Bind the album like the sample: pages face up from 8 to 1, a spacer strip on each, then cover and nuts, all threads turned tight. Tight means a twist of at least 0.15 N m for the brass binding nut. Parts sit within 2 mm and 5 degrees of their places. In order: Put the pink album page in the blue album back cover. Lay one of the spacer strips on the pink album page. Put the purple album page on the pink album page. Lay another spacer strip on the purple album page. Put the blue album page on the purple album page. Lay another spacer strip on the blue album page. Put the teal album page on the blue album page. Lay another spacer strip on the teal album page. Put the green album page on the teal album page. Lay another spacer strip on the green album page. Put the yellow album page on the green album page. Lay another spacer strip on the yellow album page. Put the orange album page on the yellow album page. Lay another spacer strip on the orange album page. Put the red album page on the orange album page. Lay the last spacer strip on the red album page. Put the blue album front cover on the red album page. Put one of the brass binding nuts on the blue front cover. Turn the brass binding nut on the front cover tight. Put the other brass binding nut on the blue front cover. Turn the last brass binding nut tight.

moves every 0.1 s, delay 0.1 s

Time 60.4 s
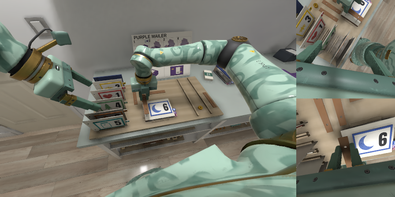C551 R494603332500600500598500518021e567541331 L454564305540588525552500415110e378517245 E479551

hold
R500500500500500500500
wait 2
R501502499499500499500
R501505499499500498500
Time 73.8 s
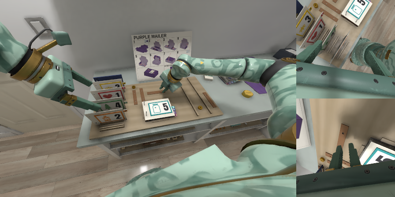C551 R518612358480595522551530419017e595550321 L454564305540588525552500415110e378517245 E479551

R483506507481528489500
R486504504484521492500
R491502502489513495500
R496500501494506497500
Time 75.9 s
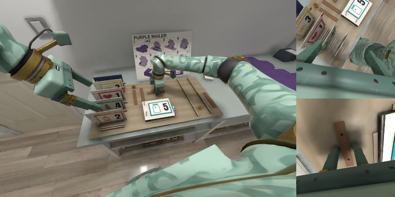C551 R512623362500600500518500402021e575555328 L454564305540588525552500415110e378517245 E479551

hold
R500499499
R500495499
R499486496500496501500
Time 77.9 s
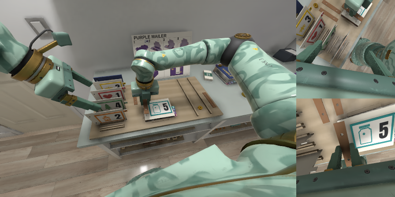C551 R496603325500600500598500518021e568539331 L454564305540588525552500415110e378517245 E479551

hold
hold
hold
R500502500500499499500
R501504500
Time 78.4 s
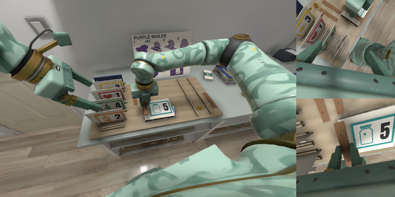C551 R496604325501600500598499519021e567539331 L454564305540588525552500415110e378517245 E479551

R501507500500499498500
R501508500
R500509500500499499500
R500510500
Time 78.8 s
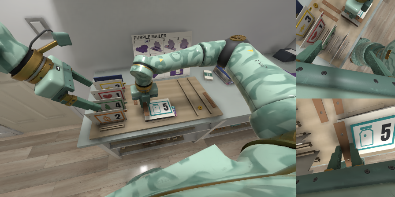C551 R496608325503600500598497520021e566541332 L454564305540588525552500415110e378517245 E479551

R500514500
R500518499
R501517499
R500513500
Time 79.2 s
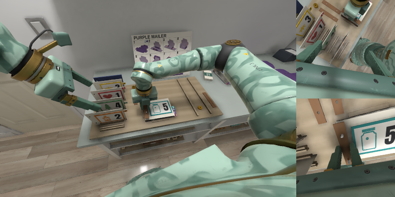C551 R496614325503600500598497521021e565545331 L454564305540588525552500415110e378517245 E479551

R500506500
hold
R500500499
hold
R500500499500500500510
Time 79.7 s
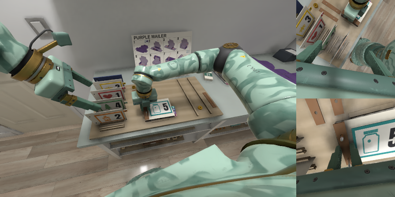C551 R496616325503600500598497520021e565546331 L454564305540588525552500415110e378517245 E479551

R500500500500500500508
hold
hold
R500498499
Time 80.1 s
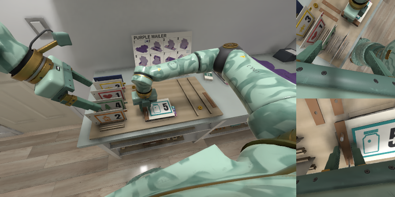C551 R496616325503600500598497520029e565546331 L454564305540588525552500415110e378517245 E479551

R500493499
R500486500
R499478500500497502500
R497474500500493505500
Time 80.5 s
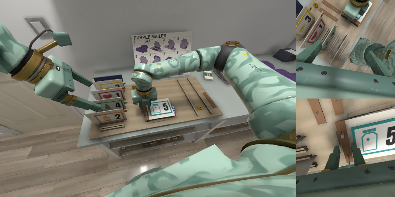C551 R496611325502600500598498522029e566543331 L454564305540588525552500415110e378517245 E479551

R493478501500485510500
R490485502500478515500
R488491502501474520500
R487495503503473523500
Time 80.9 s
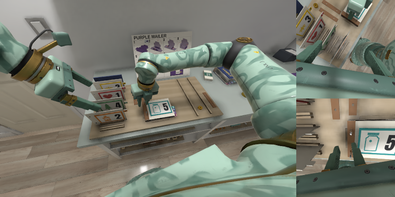C551 R492604325482598498586517548029e574543330 L454564305540588525552500415110e378517245 E479551

R486497502504473525500
R485496502506474527500
R485496503508475528500
R485496503511477528500
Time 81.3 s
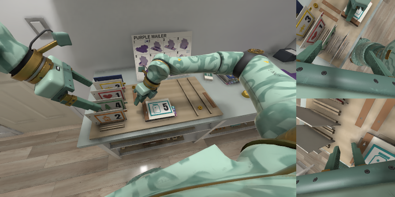C551 R485603326450586491551538577029e585550326 L454564305540588525552500415110e378517245 E479551

R486496504514479527500
R486496504517480527500
R487497504519481526500
R488498504521482525500
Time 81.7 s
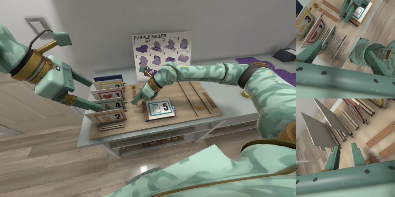C551 R479601327424564487510531595029e592559321 L454564305540588525552500415110e378517245 E479551

R489498503523483522500
R490499503522485519500
R493499501517489514500
R496500501511493509500
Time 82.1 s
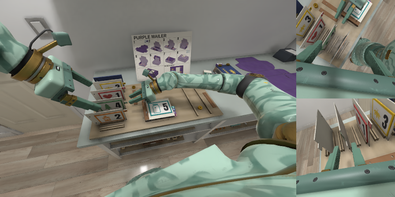C551 R475601328412545485484502599029e593567317 L454564305540588525552500415110e378517245 E479551

R498499500506496505500
hold
hold
hold
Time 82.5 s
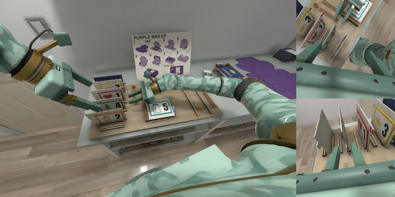C551 R474601328411542484480496598029e593569316 L454564305540588525552500415110e378517245 E479551

R497501499500500500492
R492503498e494498505
R485506497e488500507
R480508496e483504507
R479509495e481507506
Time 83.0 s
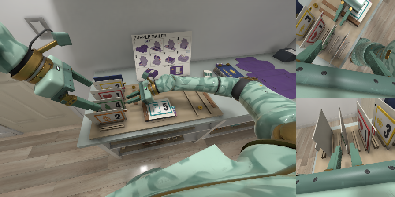C551 R470602327411542483480496598021e588570319 L454564305540588525552500415110e378517245 E479551

R479509495e481507505
R484507497e485505504
R490505498e490503503
R496502499e496502501
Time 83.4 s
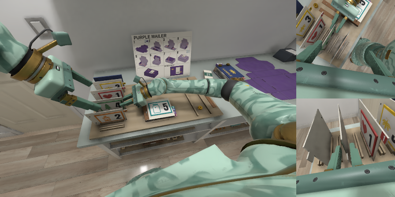C551 R462606326411542483480496598021e582572320 L454564305540588525552500415110e378517245 E479551

hold
R500499500
hold
R500500500500501500479
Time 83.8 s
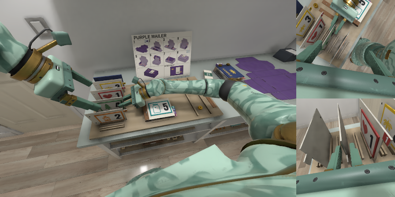C551 R462606326411542484480496598021e581572320 L454564305540588525552500415110e378517245 E479551

hold
R500499499500500500500
hold
R501498500
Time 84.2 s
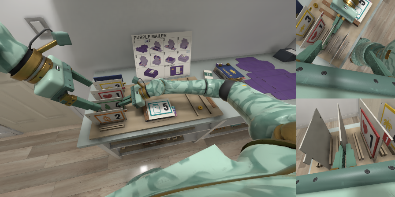C551 R461606325411542483480496598005e581572320 L454564305540588525552500415110e378517245 E479551

R502494500
R505488501
R513477502
R521469504
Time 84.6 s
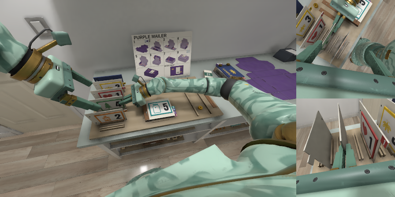C551 R464602326411542483480497598005e584569321 L454564305540588525552500415110e378517245 E479551

R531464506
R538463506
R545469508
R550478508
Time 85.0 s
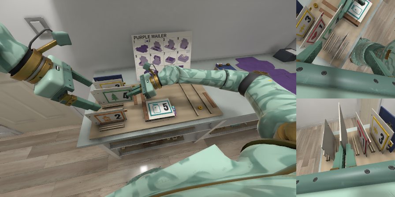C551 R479588329411543485481496598005e598561317 L454564305540588525552500415110e378517245 E479551

R555488509
R556495509498500499500
R550500508492500498500
R541504505485500496500
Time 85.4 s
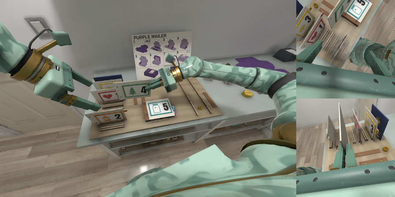C551 R501585333411543483482501598005e613555306 L454564305540588525552500415110e378517245 E479551

R530507501476501494500
R522509498469502492500
R517510497464502492500
R516510496463502491500e493502507
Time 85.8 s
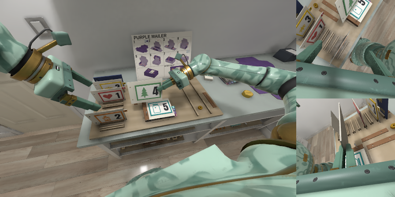C551 R511588333415542467486542590005e614555305 L454564305540588525552500415110e378517245 E479551

R515510496463502491500e492502508
R515508496463502491500
R515508496463502491500
R515508496463502491500
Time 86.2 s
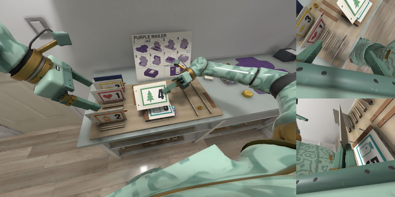C551 R518591332419532450498583555005e611556308 L454564305540588525552500415110e378517245 E479551

R514508497464502492500
R513508497466502492500
R511509498473502493500
R508511498480501495500
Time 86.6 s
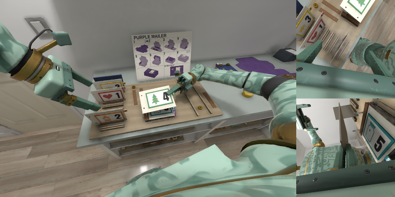C551 R523595331421515441511599511005e608560309 L454564305540588525552500415110e378517245 E479551

R504510499489500498500
R501507499496500499500
R501504499
R501501499
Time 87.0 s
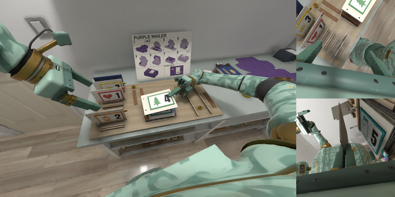C551 R524598331421511440514599501005e607562309 L454564305540588525552500415110e378517245 E479551

hold
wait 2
R500502501
R501504501500500501500
R501507501
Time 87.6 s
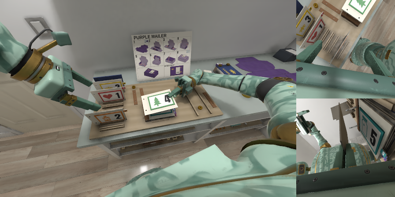C551 R524599331421512440513599501005e606563310 L454564305540588525552500415110e378517245 E479551

R501508500
R500509499
R500510499
R500513499500500499500
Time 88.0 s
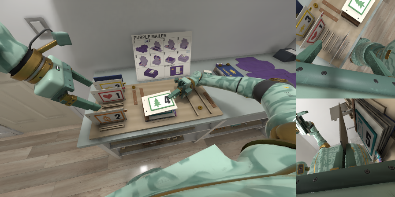C551 R525602331421511440513599501005e605565310 L454564305540588525552500415110e378517245 E479551

R500516500500501498500
R499515500501501498500
R500511500501500498500
R500505499
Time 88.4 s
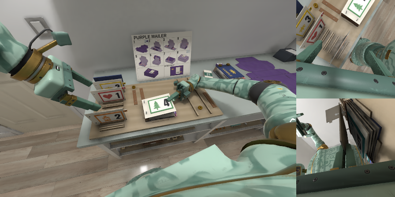C551 R525608331421513440515599502005e603567310 L454564305540588525552500415110e378517245 E479551

R500501499
hold
hold
R500500500500500500511
hold
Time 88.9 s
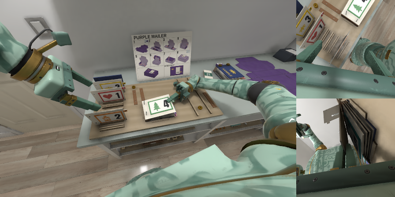C551 R525609331421514440516599502005e603567310 L454564305540588525552500415110e378517245 E479551

hold
hold
R502499499
R504500500500500499500
R509501501501500497500
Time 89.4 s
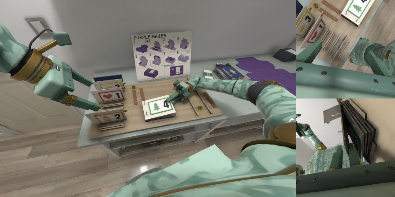C551 R525609331421514440516599502016e603567310 L454564305540588525552500415110e378517245 E479551

R514502503501500495500
R520501504501500496500
R525499504501500497500
R528494505501500496500
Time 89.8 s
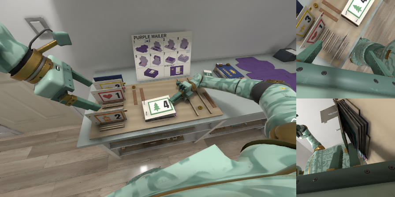C551 R531610333422519441521598503016e606564309 L454564305540588525552500415110e378517245 E479551

R529489505502500494500
R531489505504501488500
R535493505506502480500
R540499507509503472500
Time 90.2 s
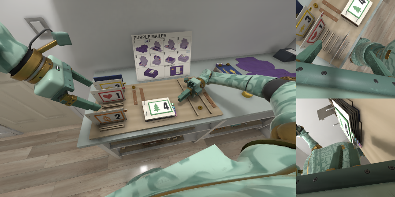C551 R544607335424532443534594507016e613556305 L454564305540588525552500415110e378517245 E479551

R545504508512503468500
R548507509514504467500
R550508509516504467500
R551508510518505467500
